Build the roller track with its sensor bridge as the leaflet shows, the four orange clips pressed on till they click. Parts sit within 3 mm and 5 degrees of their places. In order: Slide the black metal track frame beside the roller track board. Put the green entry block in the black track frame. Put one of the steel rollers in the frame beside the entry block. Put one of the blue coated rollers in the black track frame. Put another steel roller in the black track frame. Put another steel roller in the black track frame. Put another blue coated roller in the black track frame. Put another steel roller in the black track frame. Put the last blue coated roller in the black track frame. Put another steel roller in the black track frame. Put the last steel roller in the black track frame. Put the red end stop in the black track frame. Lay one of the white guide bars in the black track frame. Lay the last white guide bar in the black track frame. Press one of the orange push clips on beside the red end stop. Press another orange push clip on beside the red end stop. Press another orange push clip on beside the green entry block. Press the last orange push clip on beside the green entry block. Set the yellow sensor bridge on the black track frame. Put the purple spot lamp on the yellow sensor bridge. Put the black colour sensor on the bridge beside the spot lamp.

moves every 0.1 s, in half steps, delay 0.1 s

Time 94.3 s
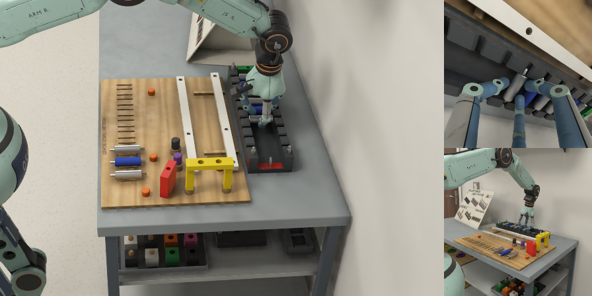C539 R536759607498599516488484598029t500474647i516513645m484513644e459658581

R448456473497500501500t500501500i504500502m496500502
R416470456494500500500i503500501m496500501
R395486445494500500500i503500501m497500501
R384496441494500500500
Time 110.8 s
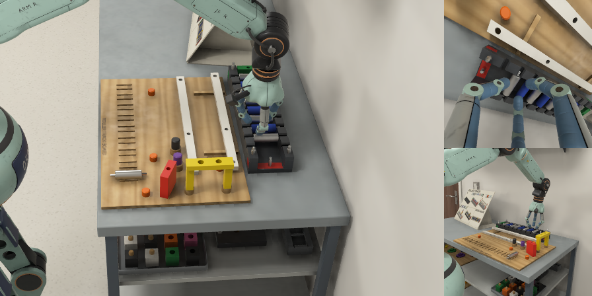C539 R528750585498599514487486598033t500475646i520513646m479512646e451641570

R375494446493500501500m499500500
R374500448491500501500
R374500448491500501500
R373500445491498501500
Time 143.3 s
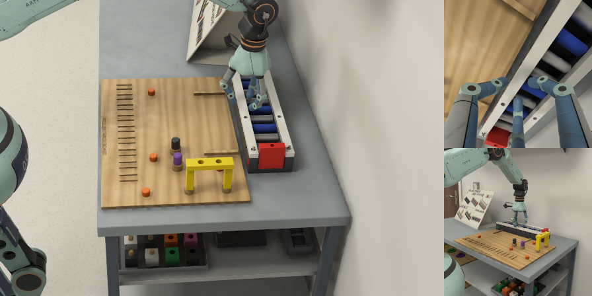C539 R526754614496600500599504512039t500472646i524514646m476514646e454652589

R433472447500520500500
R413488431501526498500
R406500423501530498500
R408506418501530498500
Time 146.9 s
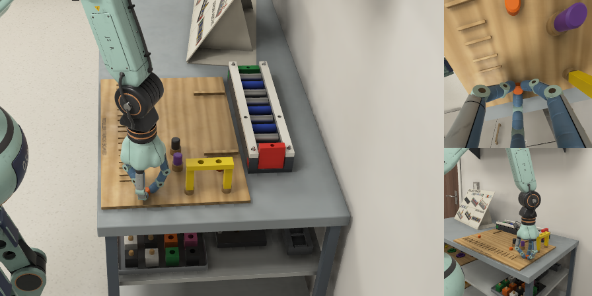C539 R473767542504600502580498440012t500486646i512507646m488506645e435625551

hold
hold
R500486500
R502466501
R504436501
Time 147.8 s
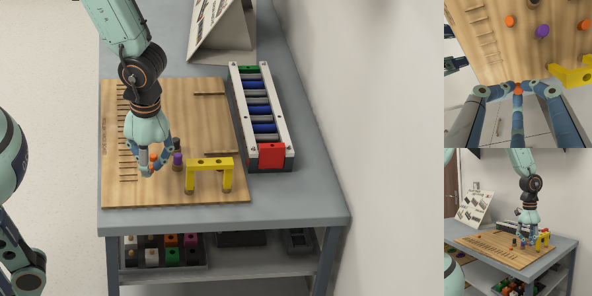C539 R476749544505600502580497440012t500487646i512507646m488506645e423616555

R608460541501504503500
R620484546501504503500
R621496546500506500500
R619500548500506500500
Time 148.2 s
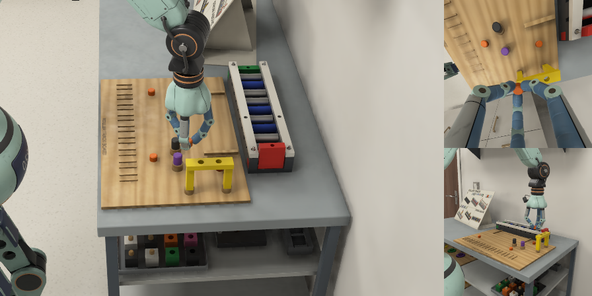C539 R501738554503600502578499438012t500487646i512507646m488506645e433622560

R619502548500506500500
R621502546
R621504546501504498500
R618512545500506500500m524488484
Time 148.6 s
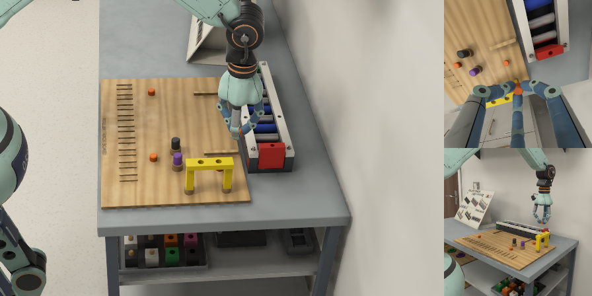C539 R527738564502600501576500435012t500487645i512507646m488506645e450639564

R610522544
R588536533501504498500
R562546523
R534544512
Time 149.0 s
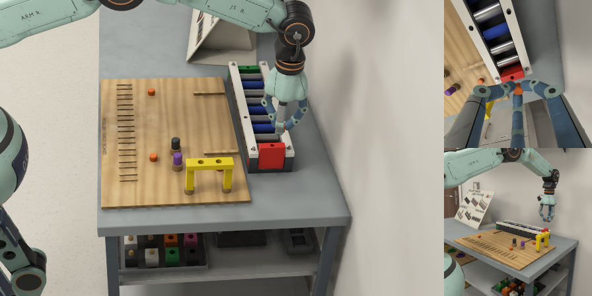C539 R546742572501600501574500432012t500487645i512507646m488506645e461659567

R513534505
R504516501
hold
hold
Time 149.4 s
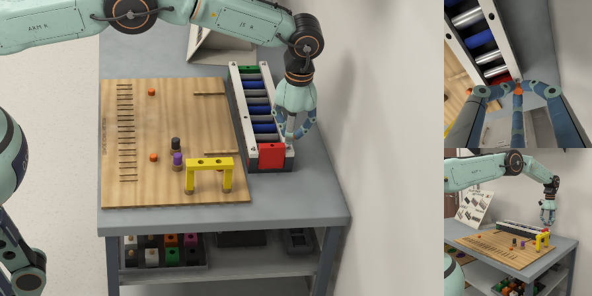C539 R551749574501600502573500432012t500487645i512507646m488506645e464669568

Ri475487482
hold
R500504500
R500510500
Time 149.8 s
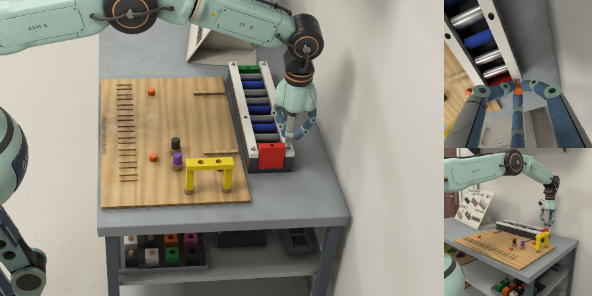C539 R551749574502600502573500432011t500487645i512507646m488506645e464669568

R500512500497500501500
R500512500
R500512500
R500510500
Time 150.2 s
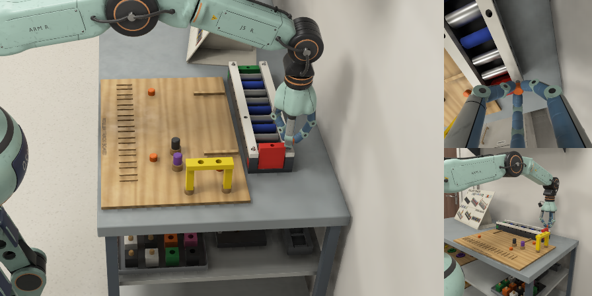C539 R551752574501600501573499432011t500487645i512507646m488506645e465670568

R500510500
R500510500i475488482m525489483
R500512500
R500512500
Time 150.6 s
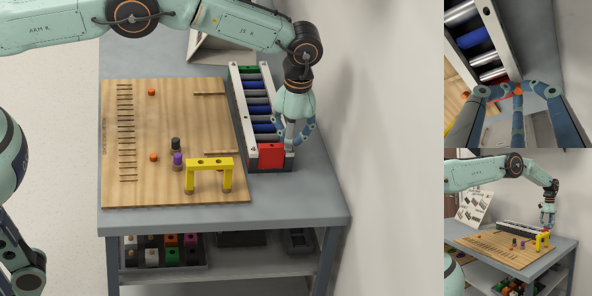C539 R551754574501600501573499432011t500487645i512507646m488507645e465671568

R500512500
R500510500
R500506500
R500504500
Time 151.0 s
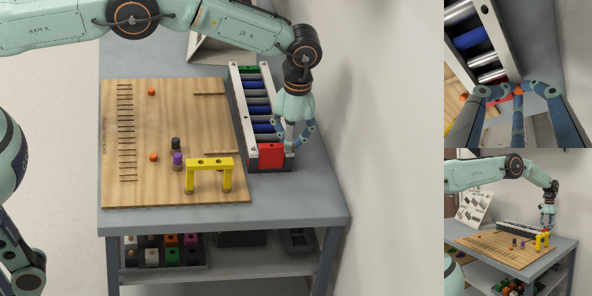C539 R551755574501600501573499432011t500487645i512507645m488507645e465672568

hold
hold
R500500500
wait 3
Rt500511494i483493490m515492491
Rt500502499i497499499m503499499
Rt500498500i501501500m499501500
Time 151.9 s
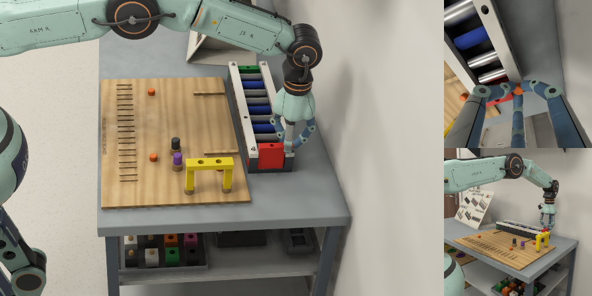C539 R551755574501600501573499432012t500487645i513507646m488507646e465672568

Rm499501500
R500498500
R500488500
R500472500
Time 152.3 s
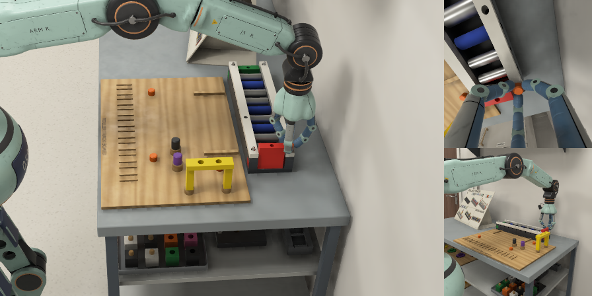C539 R551755574501600501573499432016t500485646i514508646m486509646e465672568

R500452500
R500448500t500499500i501500500
R500458500t500498500m499500500
R500474500t500498501i501501501
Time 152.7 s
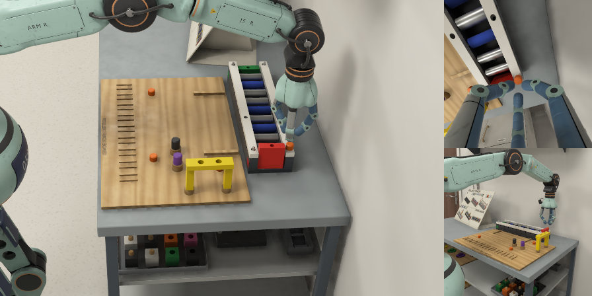C539 R551746574501600501573499432016t500485646i514508646m486509646e464668568

R500488500t500498501i501501501m499500501
Rm499500501
hold
hold
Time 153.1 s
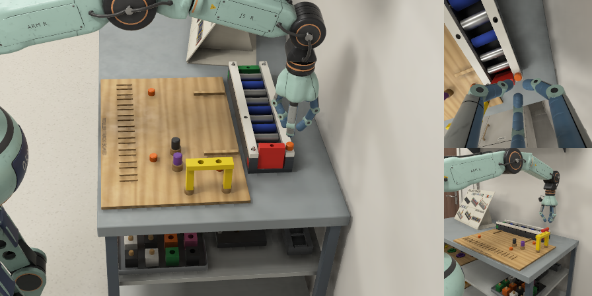C539 R551743574501600501573499432020t500482646i515509647m485509647e464667568

B500501500
B500505500
B500511500
B499517500
B499523500
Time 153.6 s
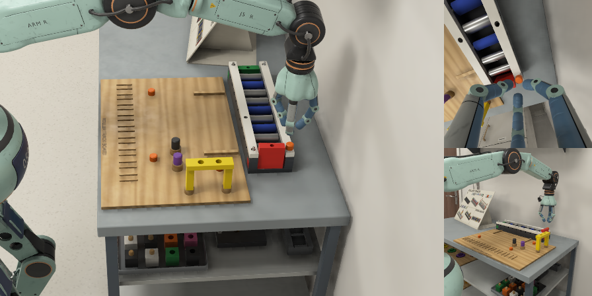C539 R550743576501600501573500432020t500482646i515509647m484509647e464667571

B499528500
B499531500
B498533500
B498535501
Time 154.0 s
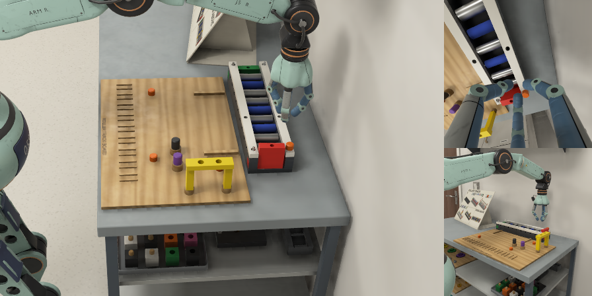C539 R548743589501600501573500432020t500482646i515509647m484509647e462667582

B499535501
B499533500
B499530500
B499526500
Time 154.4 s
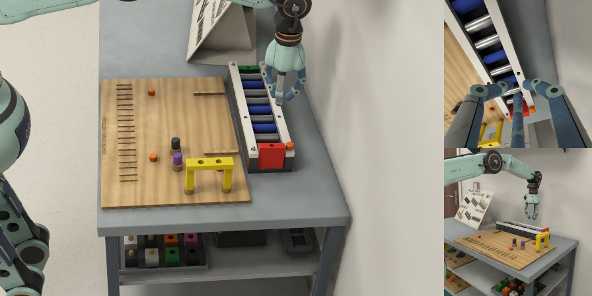C539 R546743606501600500574499432020t500482646i515509647m484509647e459667600

B499521500
B499516500
B500510500
hold
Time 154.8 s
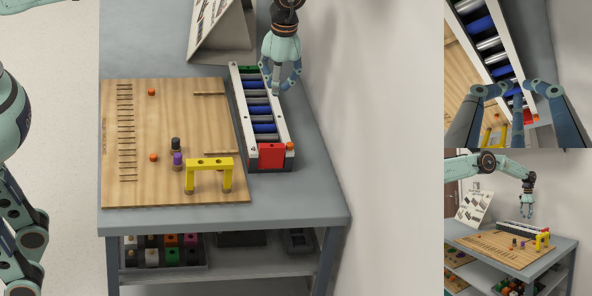C539 R544743613501600500574499432020t500482646i515509647m484509647e458667606

hold
hold
hold
hold
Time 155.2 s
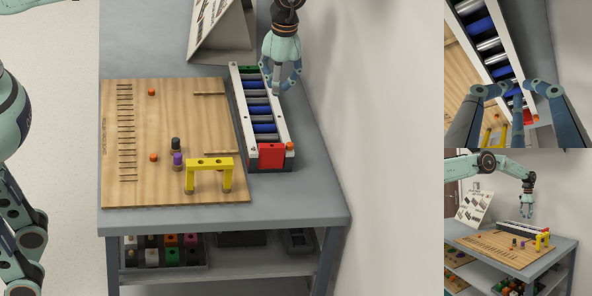C539 R545743612501600501574499432020t500482646i515509647m484509647e458667607

hold
hold
R498500499t500499500i501501500m499501500
R488500493500496500500t500493500i506503500m494503500
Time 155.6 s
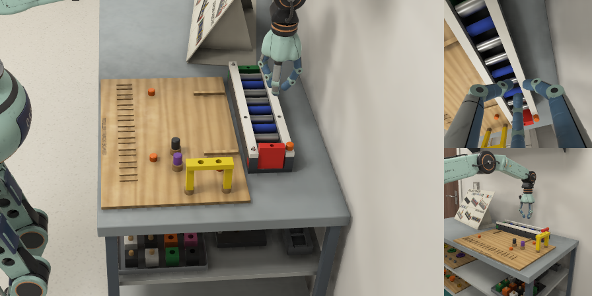C539 R544743613501600501574499432020t500482646i515509647m484509647e458667607

R472500484500490500500
R446500468500482500500
R423500454500476500500
R406500445499470502500i501501500
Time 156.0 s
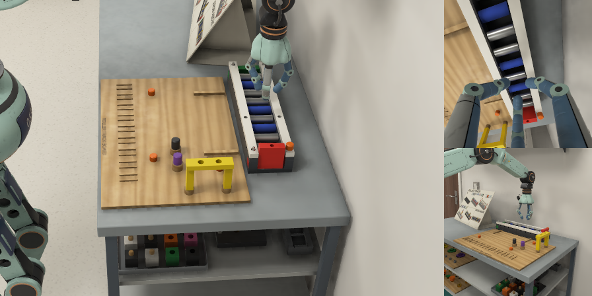C539 R534743606502600501581499442033t500476646i521512647m479512647e451650604

R398502442499466502500
R395504441499464502500
R393504440499464502500
R393502438499466502500
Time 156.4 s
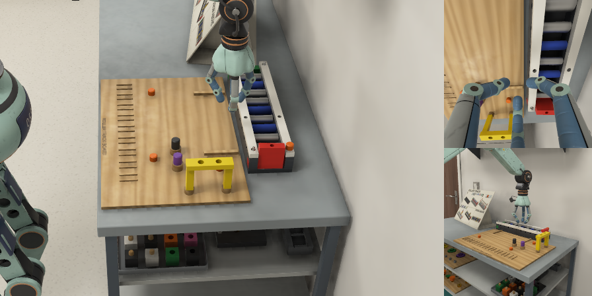C539 R514744595502600501593498462033t500475646i521512647m479512647e441636600

R393502438500466504500
R393506440500464504500
R395514441499464504500
R404530444499468502500
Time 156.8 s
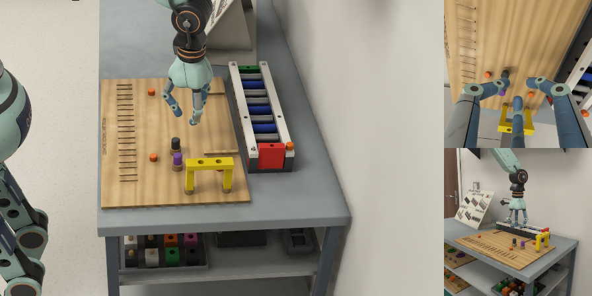C539 R491745581501600501599499488033t500475646i521512647m479512647e429624594

R420548453499474502500
R444558467499482502500
R468560483499490502500
R486548492
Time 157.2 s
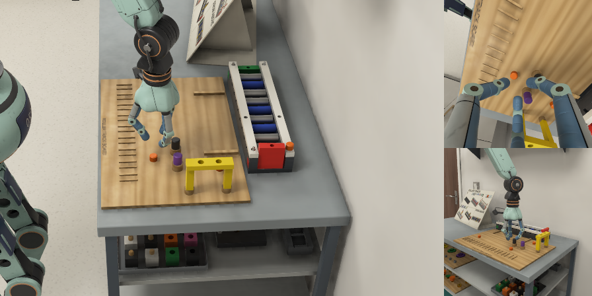C539 R476755572501600501600499505033t500475646i521512647m479512647e425622589

R494532498499498502500
R498514499
hold
hold
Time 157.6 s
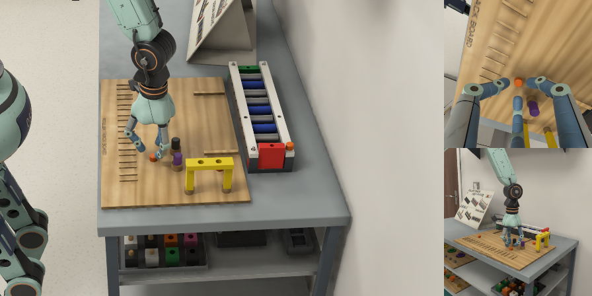C539 R475761572500600501600500506033t500475646i521512647m479512647e429626587

R502512501
R502526501
R500530500
R500524500
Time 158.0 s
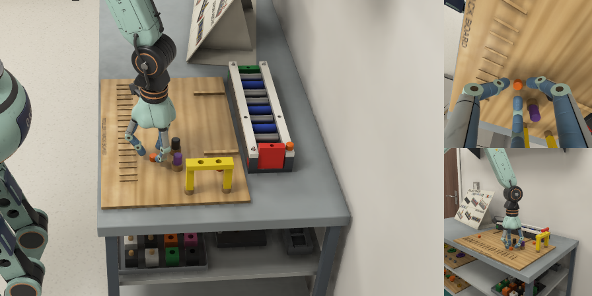C539 R475765572500600501600500506033t500475646i521512647m479512647e431627586

R500514500
hold
hold
Rt500506500i495497500m505497500
Rt500512500i490494500m511494500
